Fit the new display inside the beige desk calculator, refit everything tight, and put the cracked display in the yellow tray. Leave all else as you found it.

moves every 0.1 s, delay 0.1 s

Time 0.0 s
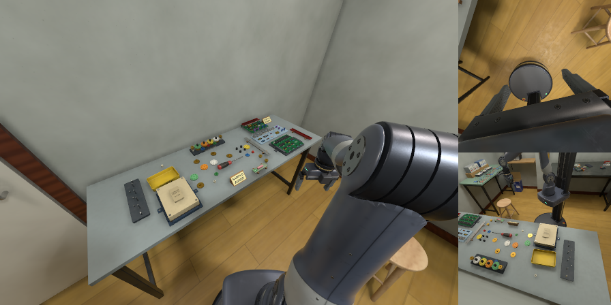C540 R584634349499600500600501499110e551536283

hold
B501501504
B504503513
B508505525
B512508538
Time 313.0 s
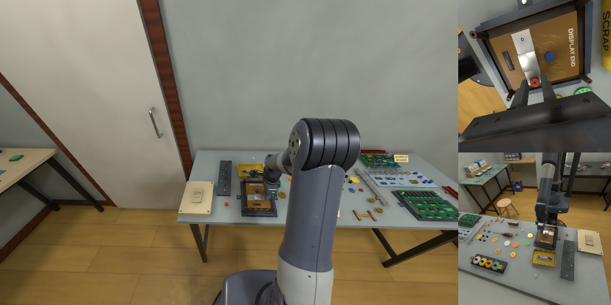C540 R544665361500600500490500600027e539543306

R500500499500445500500
R500499499500449500487
R500499499500468500500
hold
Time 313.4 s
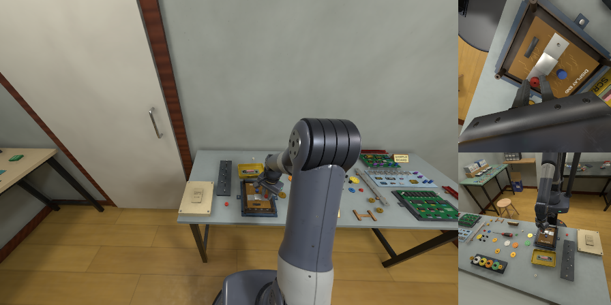C540 R544665361500600500424500565020e540543306

hold
R500500499500504500500
R500500499500523500493
R500500499500544500500
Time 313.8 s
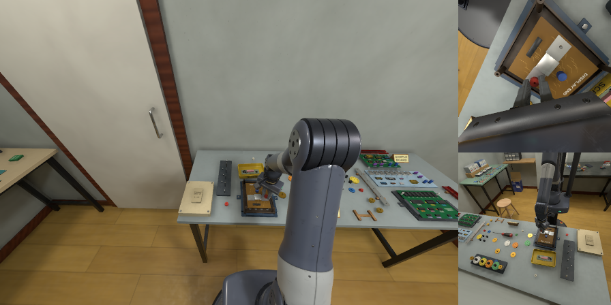C540 R544665361500600500426500567019e539543306

R500500499500553500504
R500500499501555500500
R500500499501555500500
R500500499500556501500
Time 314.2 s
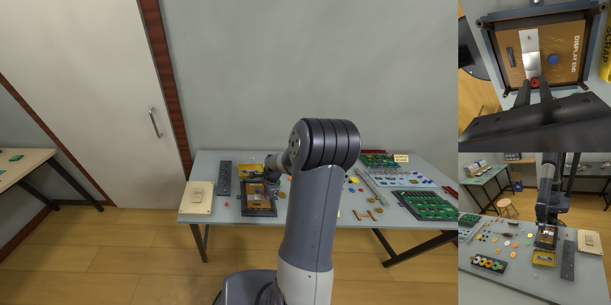C540 R544665361500600500496500600019e539543306

R500500499500556501500
R500500499500555501500
R500500499500555501500
R500500499500555501500
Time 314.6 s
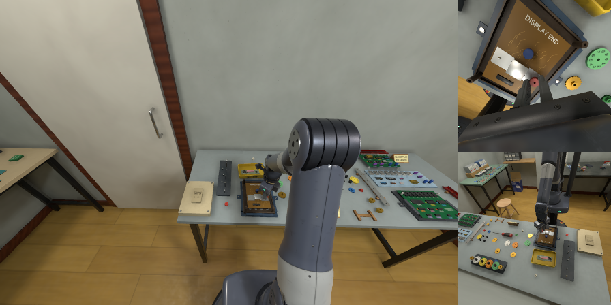C540 R544665361500600500572500569019e539543306

R500500499500555500500
R500499499500555500500
R500499499500555501500
R500499499500555501500
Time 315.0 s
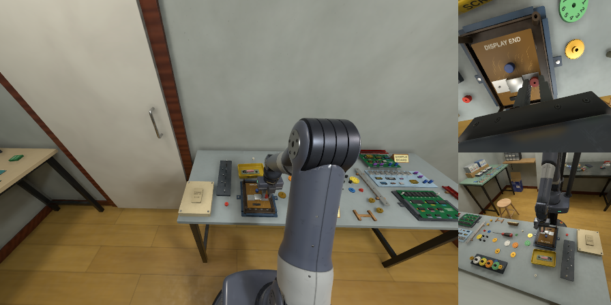C540 R544665361500600500600500493019e539543306

R500499499501555501500
R500499499501555501500
R500499499500555501500
R500499499500556501500
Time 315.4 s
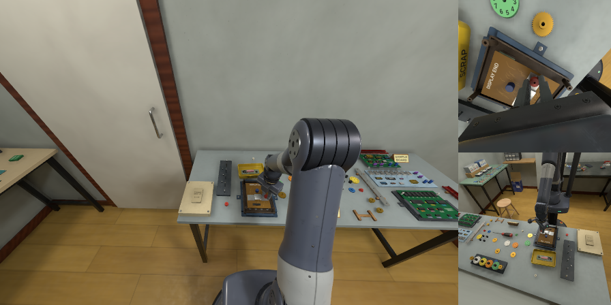C540 R544665361500600500562500421019e539543306

R500499499500555500500
R500499499500555500500
R500499499501555501500
R500499499501555501500
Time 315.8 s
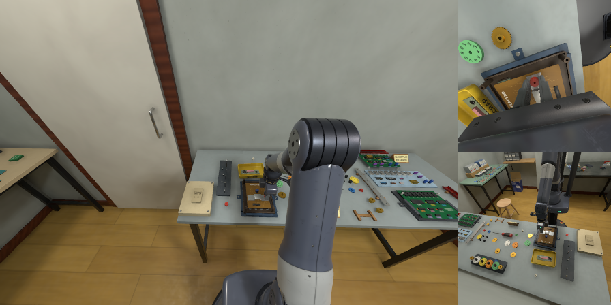C540 R544665361500600500482500402019e539543306

R500499499500556500500
R500499499500555500500
R500499499500555500500
R500499499501552501500
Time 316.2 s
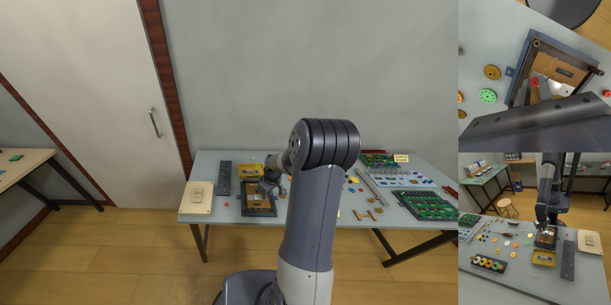C540 R544665361500600500415500447019e539543306

R500499499501532500500
R500499499500511500500
hold
hold
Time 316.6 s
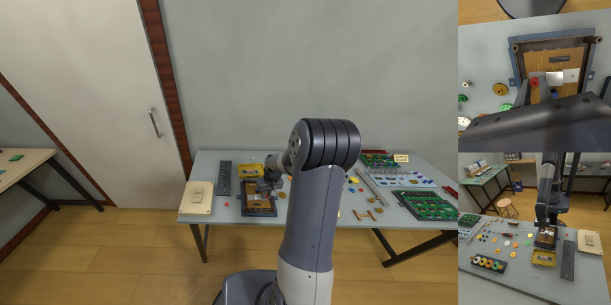C540 R544665361500600500401500484019e539543306

R500499499500500500510
R500499499500500500508
hold
hold
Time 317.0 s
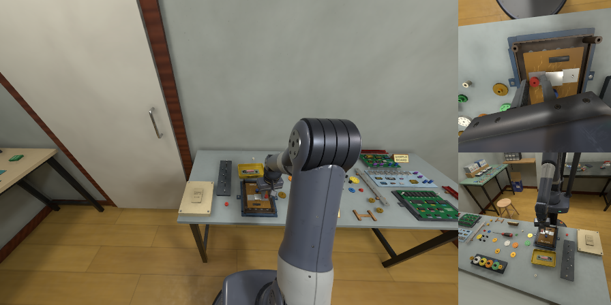C540 R544665361500600500401500484027e539543306

R501500500500487500500
R501500500500465500500
R500499499500451500500
R500499499500445500500
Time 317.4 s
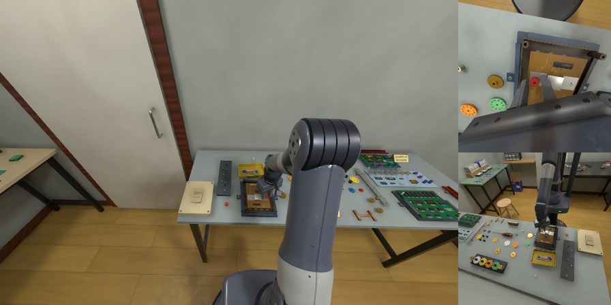C540 R544665361500600500413500451027e540543306

R500500499500445499500
R500500500500445499500
R500499500499445500500
R501499499499445500500
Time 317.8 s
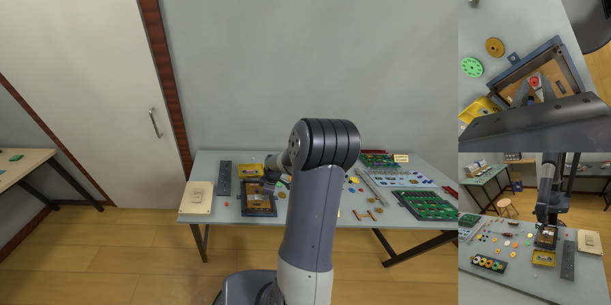C540 R544665361500600500478500402027e539543306

R501500499500445500500
R500500499500445500500
R500499500500445500500
R500499500500445500500
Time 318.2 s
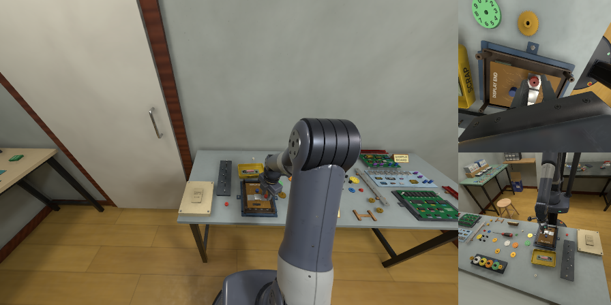C540 R544665361500600500558500418027e539543306

R501499499500445500500
R501500499500445500500
R500500499500445499500
R500500500500444499500
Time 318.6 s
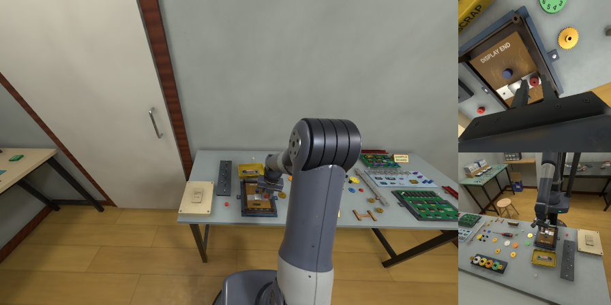C540 R544665361500600500599500488027e540543306

R500499500500444500500
R501499499500445500500
R500499499500445500500
R500500499500445500500
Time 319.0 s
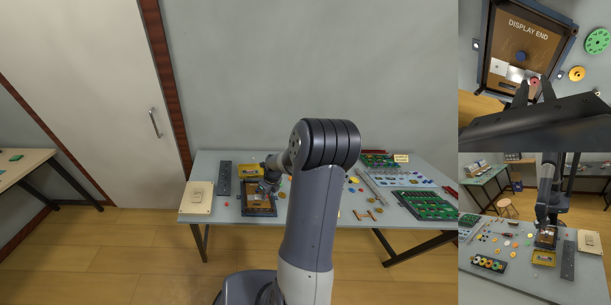C540 R544665361500600500575500566027e540543306

R500500500500445499500
R501500499500444499500
R500499499500444500500
R500499499500445500500
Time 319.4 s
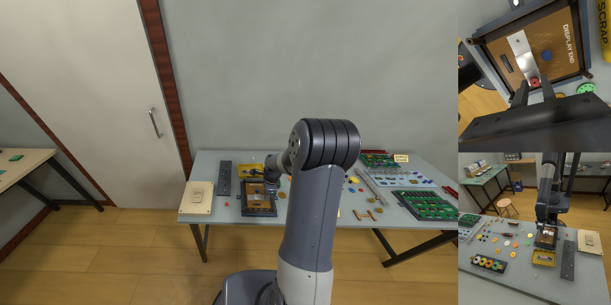C540 R544665361500600500500500600027e539543306

R500499500500445500500
R501500500500446500500
R501500499500457499487
R500499499500479499500
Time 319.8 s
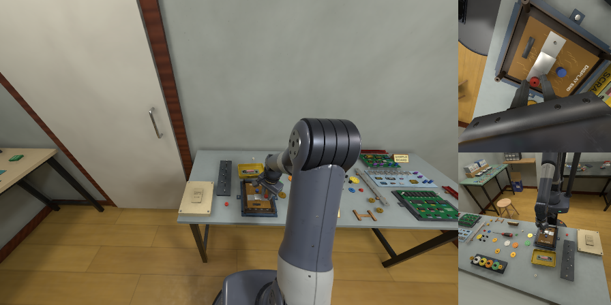C540 R544665361500600500428500569027e540543306

R500499500500495500500
hold
R500499499500513500500
R500499499501535500493
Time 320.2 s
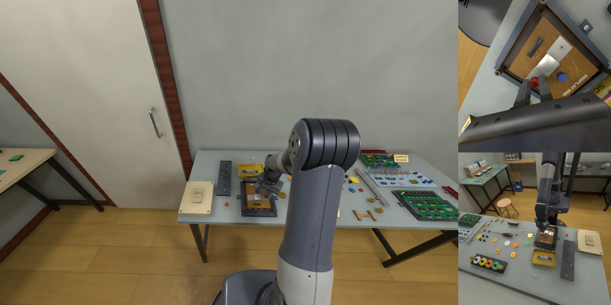C540 R544665361500600500423500563019e539543306

R500499499501550501500
R500499499500554501504
R501499499500555501500
R501499499500556500500
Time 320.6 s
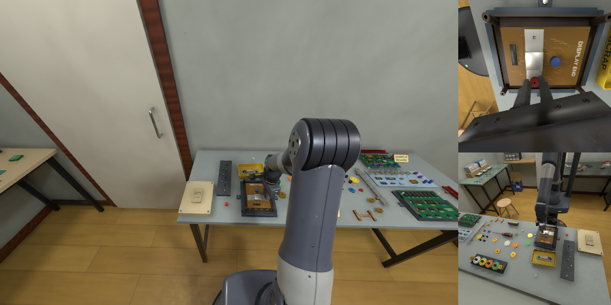C540 R544665361500600500485500599019e539543306

R500499499500555500500
R500499499500555500500
R500499499500556501500
R500499499501555501500
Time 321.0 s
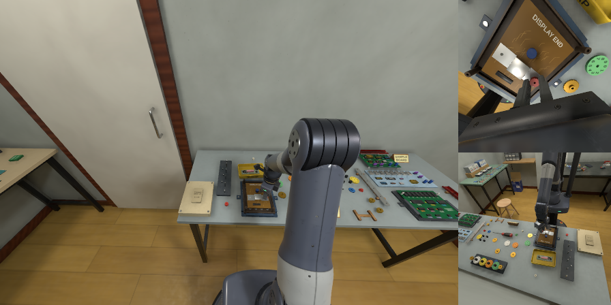C540 R544665361500600500564500577019e539543306

R500499499500555500500
R500499499500554500500
R500499499500555501500
R500499499501556501500
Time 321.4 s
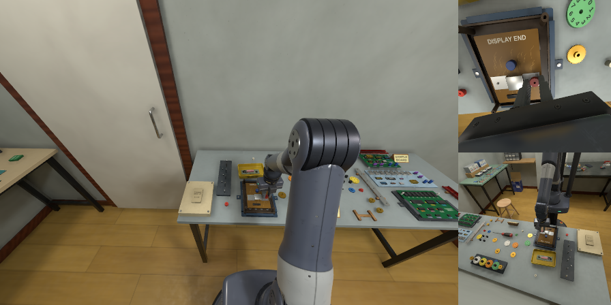C540 R544665361500600500600500504019e539543306

R500499499500556501500
R500499499500556501500
R500499499500555501500
R500499499501555500500
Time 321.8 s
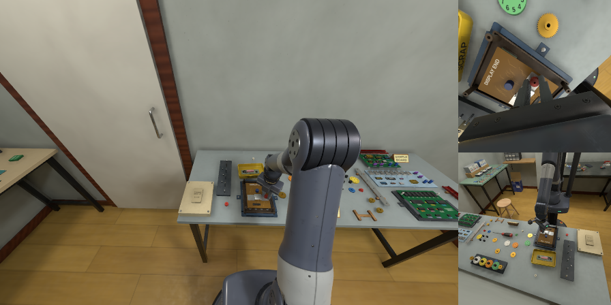C540 R544665361500600500569500428019e539543306

R500499499501555500500
R500499499501555501500
R500499499500555501500
R500499499500556501500
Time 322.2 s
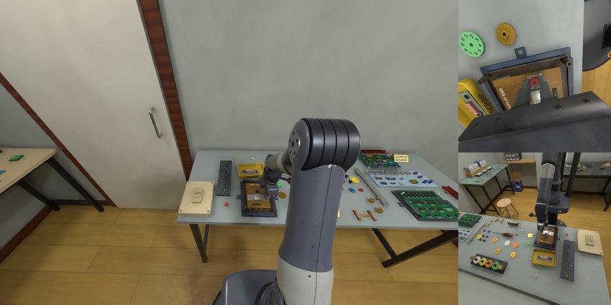C540 R544665361500600500493500400019e539543306

R500499499501555501500
R500499499501555500500
R500499499500555500500
R500499499500556500500
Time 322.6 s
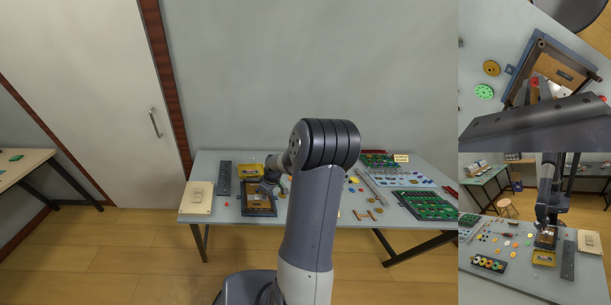C540 R544665361500600500421500439019e540543306

R500499499500543500500
R500499499500520500500
hold
hold
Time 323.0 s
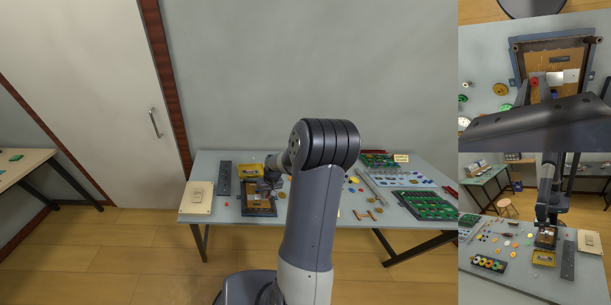C540 R544665361500600500401500484019e539543306

R500499499500500500510
R500499499500500500508
hold
hold
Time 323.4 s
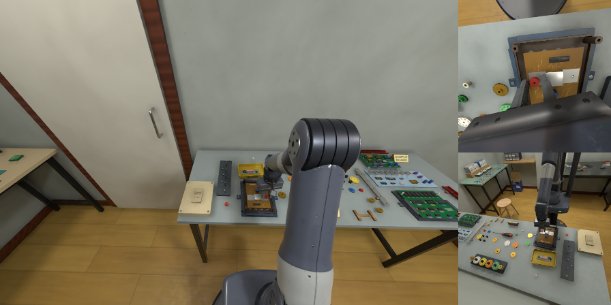C540 R544665361500600500401500484027e539543306

R500499500500496500500
R500499500500476500500
R501500499500456500500
R501500499500447500500
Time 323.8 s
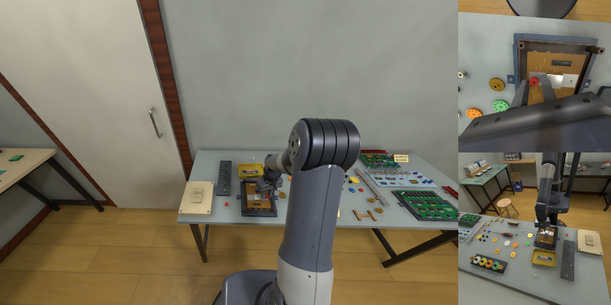C540 R544665361500600500408500460027e539543306

R500499500500445500500
R500499500500445500500
R500500499500445500500
R501500499500445500500
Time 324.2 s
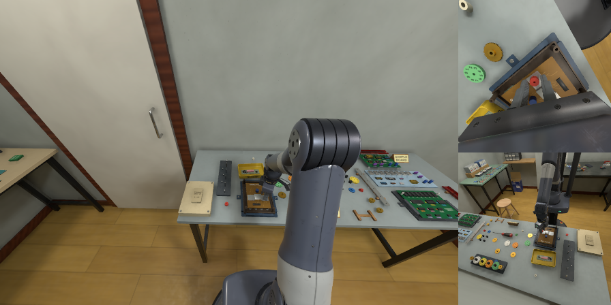C540 R544665361500600500467500405027e539543306

R500500499500445500500
R500499499500445500500
R500499499500445499500
R501499500500444499500
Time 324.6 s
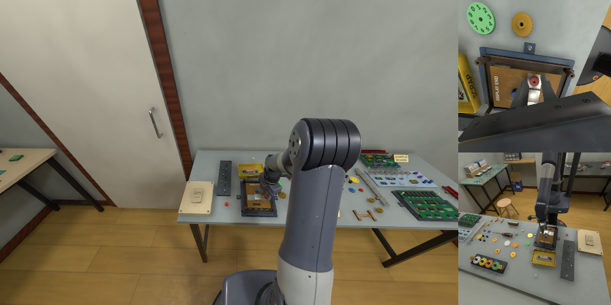C540 R544665361500600500548500413027e540543306

R500500500500444500500
R500500499499445500500
R501500499500445499500
R501499500500445500500
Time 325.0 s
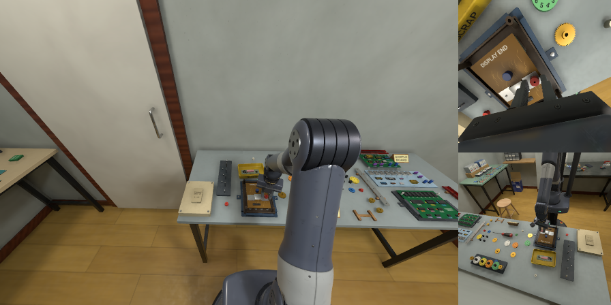C540 R544665361500600500598500478027e539543306

R500499499500445500500
R500500499500445499500
R500500499500445499500
R500499499500445500500
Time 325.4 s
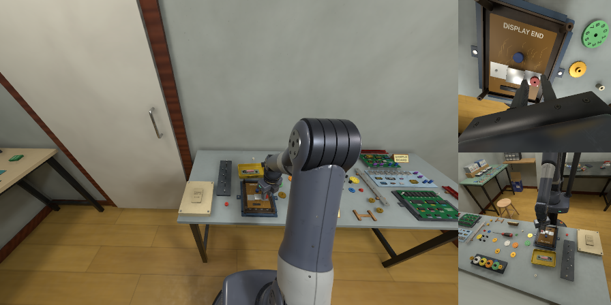C540 R544665361500600500582500558027e539543306

R501499500500444500500
R501500500500445499500
R500500499500445499500
R500499499500444500500
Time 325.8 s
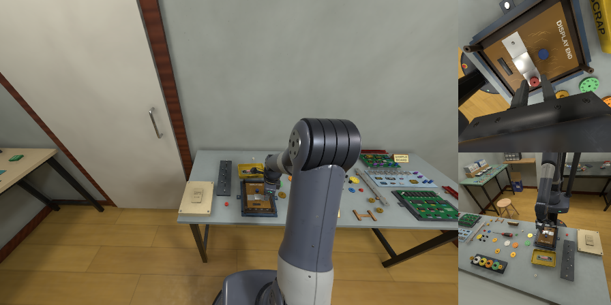C540 R544665361500600500512500599027e540543306

R500499499500444500500
R500500499500445499500
R500500499500449499487
R501499500500468500500
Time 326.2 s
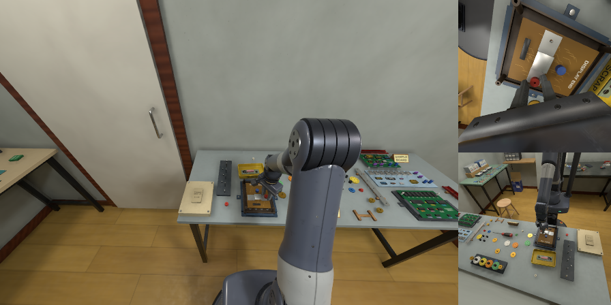C540 R544665361500600500434500575027e539543306

R501499500500489500500
hold
R500499499500504500500
R500499499500524500493
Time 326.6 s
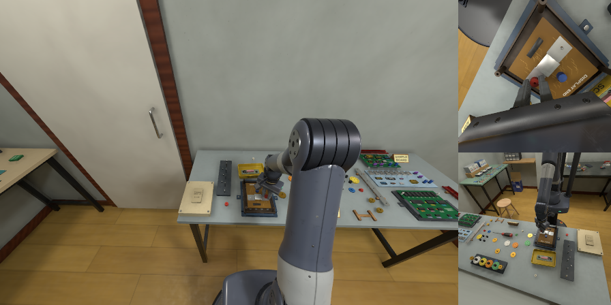C540 R544665361500600500421500562019e539543306

R500499499500545500504
R500499499500553501500
R500499500500555501500
R501499499500555500500
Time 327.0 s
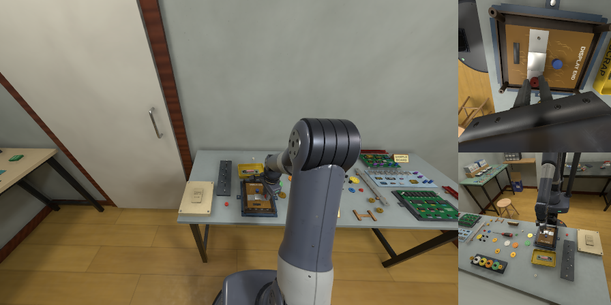C540 R544665361500600500476500597019e539543306

R501499499500555500500
R500499499500555500500
R500499499501555500500
R500499499501555500500
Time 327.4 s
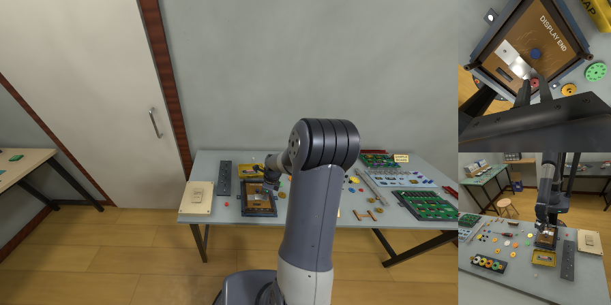C540 R544665361500600500556500583019e539543306

R500499498500555501500
R500499498500555501500
R500499498500556501500
R500499498500555501500
